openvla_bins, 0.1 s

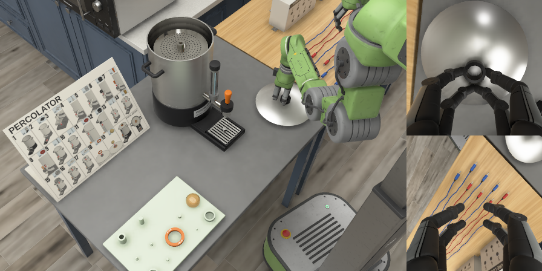R 551 -423 1613, -1 59 81, -100 -3 1, 34, tips 19 -25 147, 18 25 146, -18 25 146, -18 -25 146. L 301 -150 1620, -1 59 81, -38 75 -55, 33, tips 18 25 146, 18 -24 146, -18 -4 146, -18 6 145. Base. Camera 1256, 1 -59 -81

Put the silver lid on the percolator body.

128 128 128 128 128 128 69 128 128 128 128 128 128 128 128 128 128 128 128 127 123 121 128 128 128 36 128 128 128 128 128 128 128 128 128 128 128 128 128 128 128
